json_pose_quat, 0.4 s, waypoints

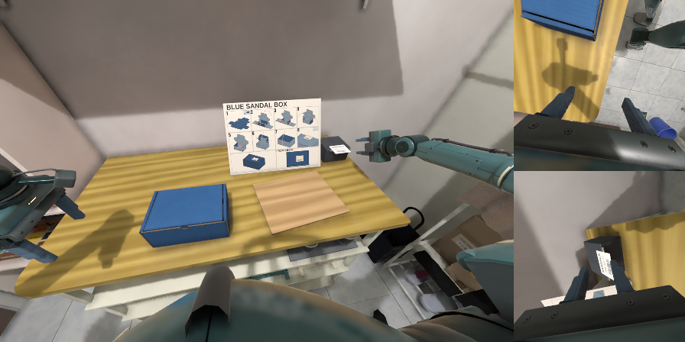R 612 -548 130, 83 -2 -56, -56 -1 -83, 40. L 366 351 186, 0 0 -100, -100 2 0, 86. Base. Head -11 42. Camera 111 -16 527, 73 -14 -67, -19 -98 0
{"right": {"position": [0.612, -0.548, 0.130], "rotation": [0.327, -0.623, 0.625, -0.338], "gripper": 0.040}, "left": {"position": [0.366, 0.351, 0.186], "rotation": [0.001, 0.699, -0.715, 0.000], "gripper": 0.086}, "base": [0.000, 0.000, 0.000], "head": [-0.193, 0.733]}

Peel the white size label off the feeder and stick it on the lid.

{"right": {"position": [0.629, -0.545, 0.108], "rotation": [0.343, -0.615, 0.618, -0.352]}}
